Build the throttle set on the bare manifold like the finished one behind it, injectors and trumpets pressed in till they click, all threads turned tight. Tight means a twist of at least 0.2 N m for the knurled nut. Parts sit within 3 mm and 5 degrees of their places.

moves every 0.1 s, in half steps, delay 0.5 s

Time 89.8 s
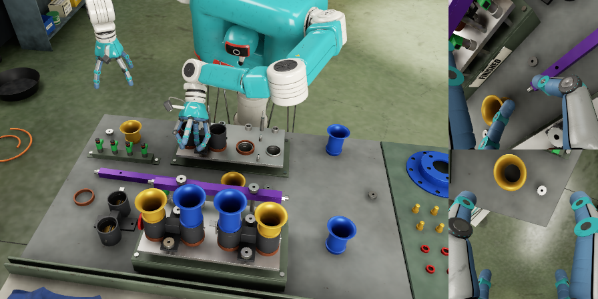C543 R413673522500600500419499558126t500427623i572500623m500572623r428500623e394612591 L477691458489573433401499515034t500523623i595500610m500477623r402500607e543634454

L472496535r501500501
L468494544r496500496
L463496547
L477496544
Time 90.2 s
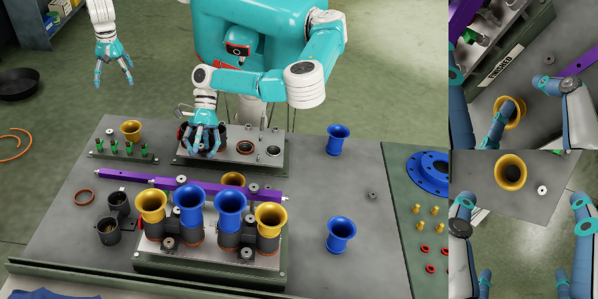C543 R413673522500600500419499558126t500427623i572500623m500572623r428500623e394612591 L484691450490574433401500515033t500523623i595500610m500477623r401500606e549633451

L501496530r483500486
L522496494
L530498469r497500497
L536498458r498500498
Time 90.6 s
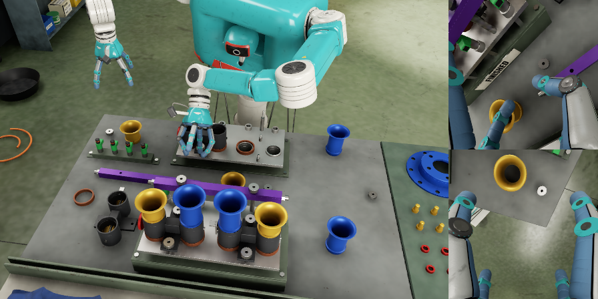C543 R413673522500600501419499558126t500427623i572500623m500572623r428500623e394612591 L477691455490572432401500515033t500523623i595500610m500477623r418500619e541634455

L540498454r502500502
L526498457r505500506
L503498473r506500507
L482500508r506500506
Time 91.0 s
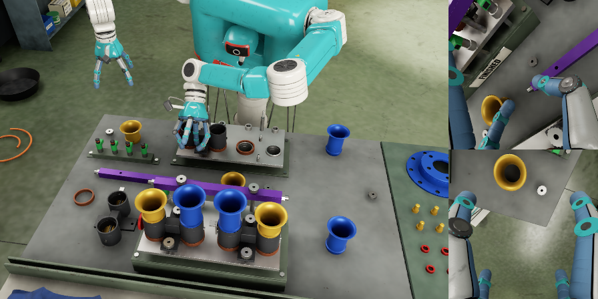C543 R413673522500600500419499558126t500427623i572500623m500572623r428500623e394612591 L478691458489573433401500515033t500523623i595500610m500477623r401500606e543634454

L471496533r504500504
L463496547r501500500
L458498552r496500497
L475498545r489500491
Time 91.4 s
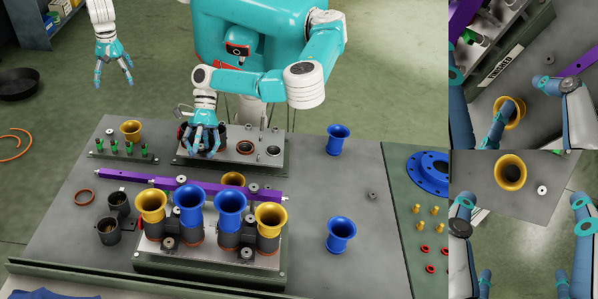C543 R413673522500600500419499558126t500427623i572500623m500572623r428500623e394612591 L483691450490574433401500515033t500523623i595500610m500477623r400500605e550633451

L499496531r485500489
Lr491500492
Lr495500496
Lr496500497
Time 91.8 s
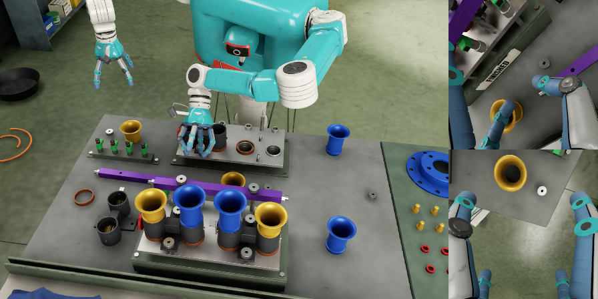C543 R413673522500600501419499558126t500427623i572500623m500572623r428500623e394612591 L477691455490572432401501515033t500523623i595500610m500477623r418500620e541634455

hold
L506496499
L517498485
L529498470
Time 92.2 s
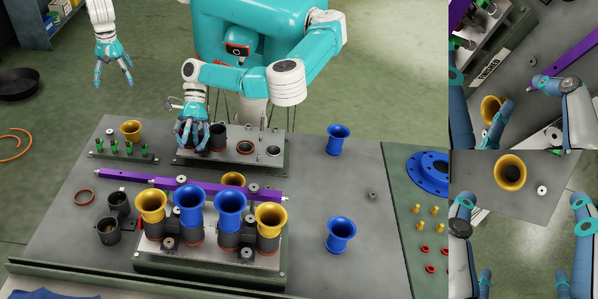C543 R413673522500600500419499558126t500427623i572500623m500572623r428500623e394612591 L476691460490573432401500515033t500523623i595500610m500477623r407500611e539634456

L538498457
L542498453
L526498457r508500508
L499498475r509500509
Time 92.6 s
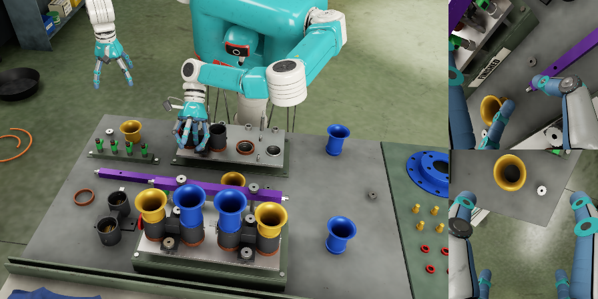C543 R413673522500600500419499558126t500427623i572500623m500572623r428500623e394612591 L476691459490573433401500515033t500523623i595500610m500477623r405500610e541634455

L482498508
L472496535
L465496543r498500498
L463496547r492500493
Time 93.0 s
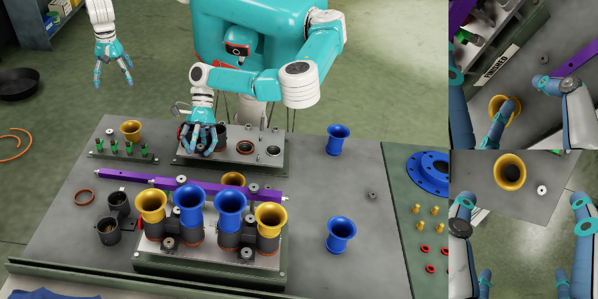C543 R413672522500600500419499558126t500427623i572500623m500572623r428500623e394612591 L484691452490574433401500515033t500523623i595500610m500477623r398500603e550633451

L478496543r484500487
L502496527r484500487
L522496494r490500491
L531498470r498500498
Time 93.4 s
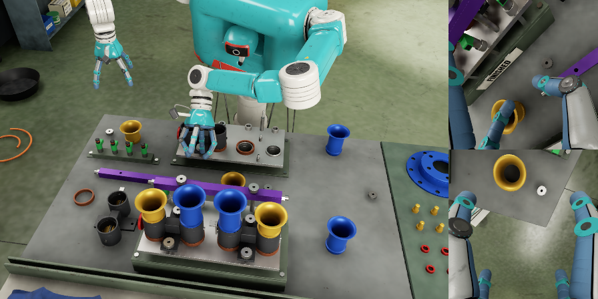C543 R413673522500600500419499558126t500427623i572500623m500572623r428500623e394612591 L479691453490573432401501515033t500523623i595500610m500477623r414500617e543634454

L536500458
L538498455r504500504
L526496457r505500505
L502498471r505500506
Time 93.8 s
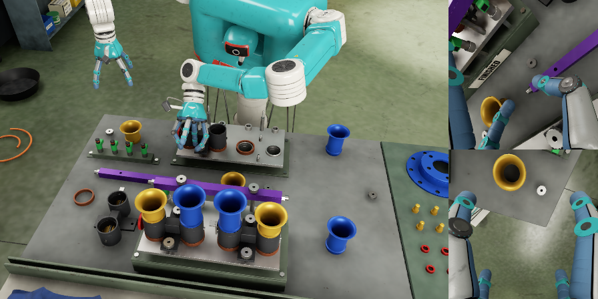C543 R413673522500600500419499558126t500427623i572500623m500572623r428500623e394612591 L476691459490573432401500515033t500523623i595500610m500477623r404500609e541634455

L495500491r506500505
Lr503500503
hold
hold
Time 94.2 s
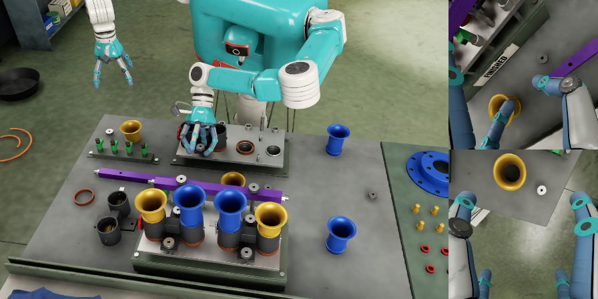C543 R413672522500600500419499558126t500427623i572500623m500572623r428500623e394612591 L484691452490574433401500515033t500523623i595500610m500477623r398500603e550633451

hold
hold
L488496519
L473496537
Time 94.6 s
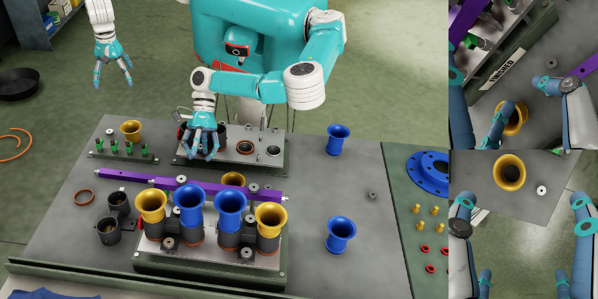C543 R413673522500600500419499558126t500427623i572500623m500572623r428500623e394612591 L483691449490573433401500515033t500523623i595500610m500477623r404500608e550633451

L462496545
L459496549r493500495
L477498544r489500493
L501498530r488500492
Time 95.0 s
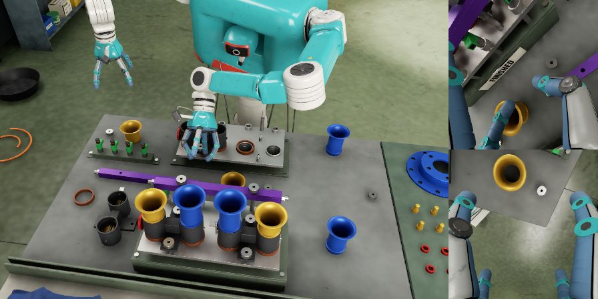C543 R413673522500600500419499558126t500427623i572500623m500572623r428500623e394612591 L483691449490573433401500515033t500523623i595500610m500477623r404500608e548633451

Lr491500492
Lr496500496
Lr498500498
hold
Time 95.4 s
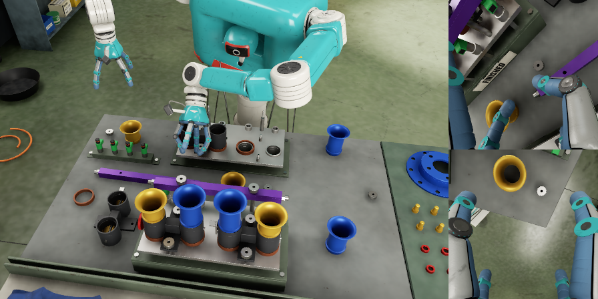C543 R413673522500600501419499558126t500427623i572500623m500572623r428500623e394612591 L475691458490573432401500515033t500523623i595500610m500477623r414500616e539635456

L504494502
L501478502
L498456501
Re500500500 L500430500e502440503
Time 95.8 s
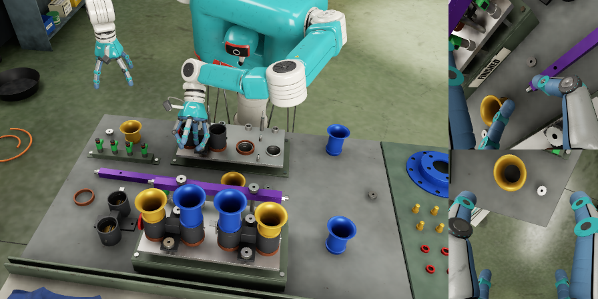C543 R413673522500600500419499558126t500427623i572500623m500572623r428500623e394612591 L476691460490573433401500515033t500523623i595500610m500477623r404500608e539635456

L503414501e502416508
L503416505e507426508
L507430508e508436509
L518460519e507454508
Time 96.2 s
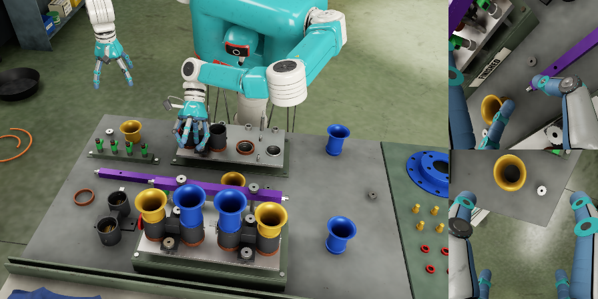C543 R413673522500600500419499558126t500427623i572500623m500572623r428500623e394612591 L476688460490573433401500515033t500523623i595500610m500477623r404500608e540632456

L531488533e502464511
L542512548e497474511
L545528553500498500500e489482513
L535548540e480496514
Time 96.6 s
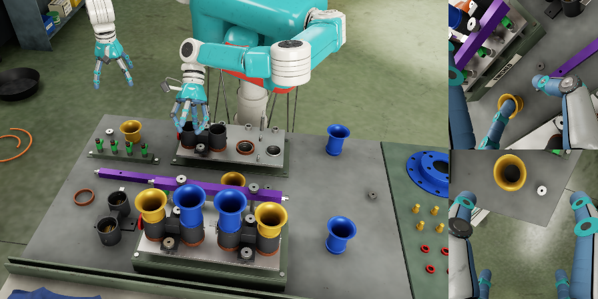C543 R413672522500600500419500558126t500427623i572500623m500572623r428500623e394612591 L476671460490573433401500515033t500523623i595500610m500477623r404500608e541616457

L520560523e477516509
L508556509
L505544504
L501522502
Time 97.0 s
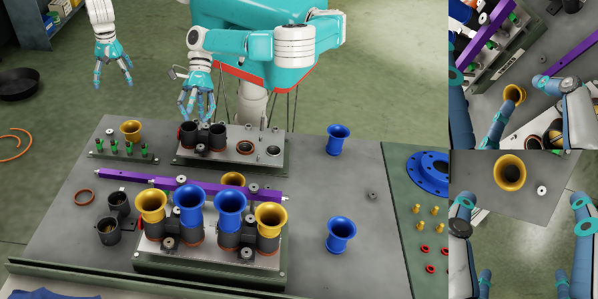C543 R413673522500600500419499558126t500427623i572500623m500572623r428500623e394612591 L483671468490573433401500515033t500523623i595500610m500477623r404500608e541610460

hold
hold
hold
L500508500500502500500
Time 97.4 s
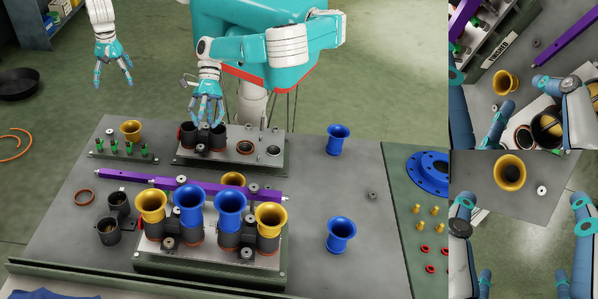C543 R413673522500600500419499558126t500427623i572500623m500572623r428500623e394612591 L487683472490573432401500514033t500523623i595500610m500477623r404500608e537614460

L500520500
L501526502500502500500
L499526505
L488516519
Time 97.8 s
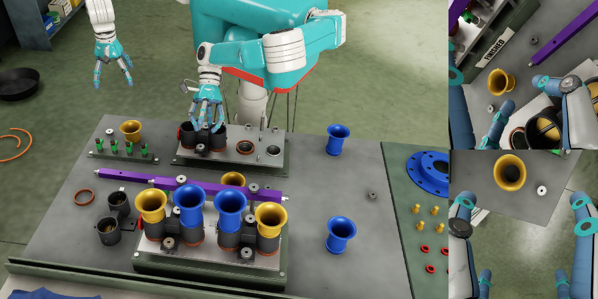C543 R413673522500600500419499558126t500427623i572500623m500572623r428500623e394612591 L487685472490573433401500514033t500523623i595500610m500477623r404500608e536615460

L474502536
L466496545
L462496550r494500496
L478496545
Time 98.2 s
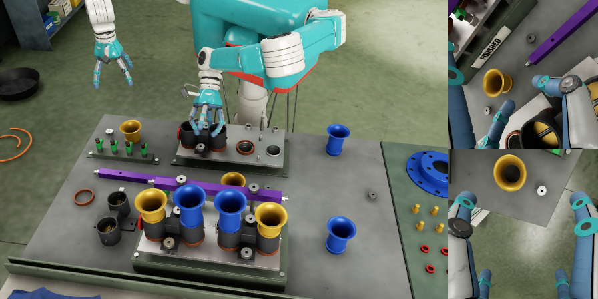C543 R413673522500600500419499558126t500427623i572500623m500572623r428500623e394612591 L486690473489573433401500516033t500523623i595500610m500477623r404500608e535619460

L503498529r484500488
L523496496r488500490
L530498469r495500495
L538498457r496500496
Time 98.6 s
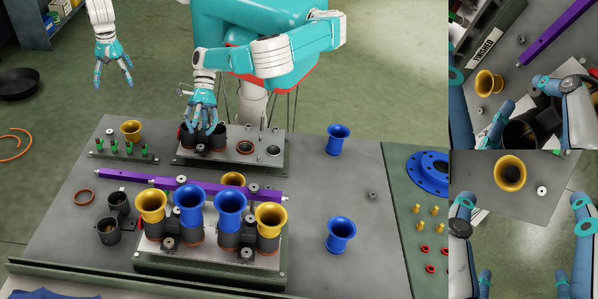C543 R413673522500600501419499558126t500427623i572500623m500572623r428500623e394612591 L480691479489572432401500516033t500523623i595500610m500477623r419500620e527621466

L540498454r501500501
L524498458r504500505
L499498475r506500506
L482498508r505500504
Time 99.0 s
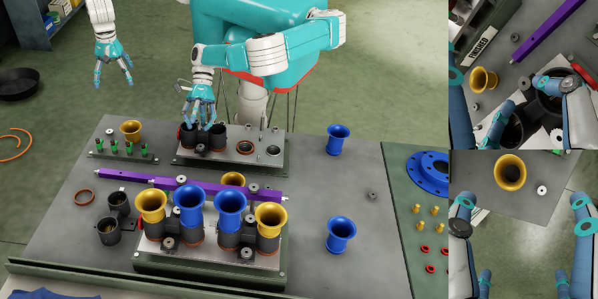C543 R413673522500600500419500558126t500427623i572500623m500572623r428500623e394612591 L482691480489574433401499515033t500523623i595500610m500477623r399500603e529621465

L472496532r504500504
L463496544r499500500
L458496552r493500495
L475496545r490500493
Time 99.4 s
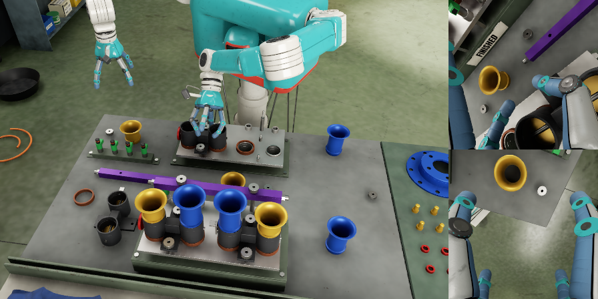C543 R413673522500600500419499558126t500427623i572500623m500572623r428500623e394612591 L486691473489574433401500516033t500523623i595500610m500477623r400500605e535619460

L503498529r486500489
L523496496r490500492
L531498470
L538498457r495500496
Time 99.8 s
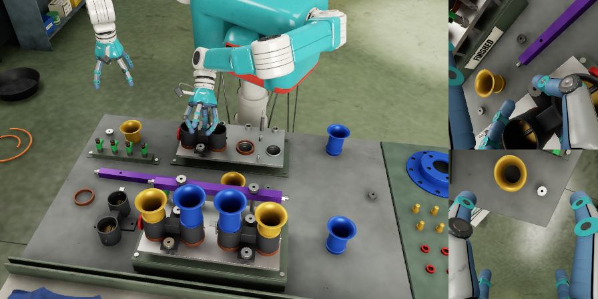C543 R413673522500600501419499558126t500427623i572500623m500572623r428500623e394612591 L479691479489572432401501516033t500523623i595500610m500477623r419500620e527621466

L540498454r500500499
L524498458r503500504
L500500477r504500505
L480498509r504500504
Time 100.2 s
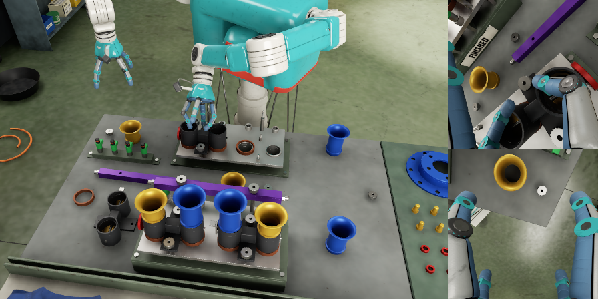C543 R413673522500600500419500558126t500427623i572500623m500572623r428500623e394612591 L482691480489574433401499516033t500523623i595500610m500477623r398500603e529621464

L471496533r505500505e462500529
L462496545r502500502
L453498550r497500497
L471498545r490500492
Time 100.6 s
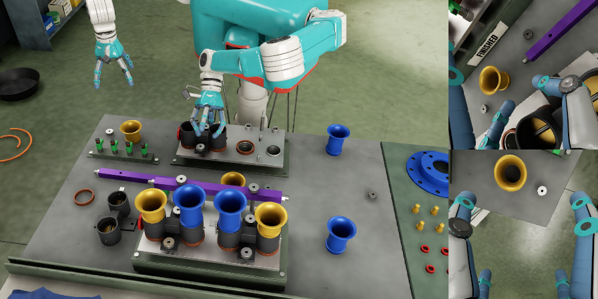C543 R413673522500600500419499558126t500427623i572500623m500572623r428500623e394612591 L487691473489574433401500516033t500523623i595500610m500477623r399500604e535620460

L503496529r485500489
L525496495r490500492
L531498470r492500493
L536500458r495500496
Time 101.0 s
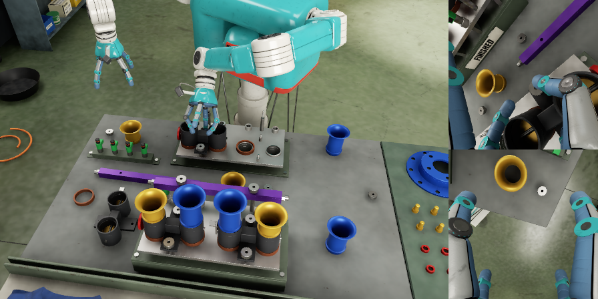C543 R413673522500600501419499558126t500427623i572500623m500572623r428500623e394612591 L479691479489573432401501517033t500523623i595500610m500477623r420500620e527620466

L539498452r497500497
L525496455r499500499
L499498475r500500501
L481498511r506500506
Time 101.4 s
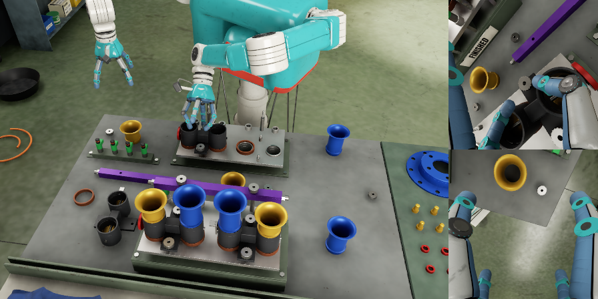C543 R413673522500600500419500558126t500427623i572500623m500572623r428500623e394612591 L482691480489574433401499516033t500523623i595500610m500477623r399500604e529620465

L472496535r507500507
L462496545r501500502
L451498547r498500499
L467498542r490500492
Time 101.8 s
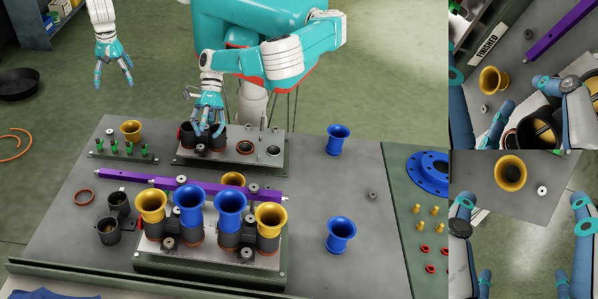C543 R413673522500600501419499558126t500427623i572500623m500572623r428500623e394612591 L487691473489574433401500516033t500523623i595500610m500477623r396500601e535619460

L496498533r485500489
L509496516r488500491
Lr491500492
Lr495500496
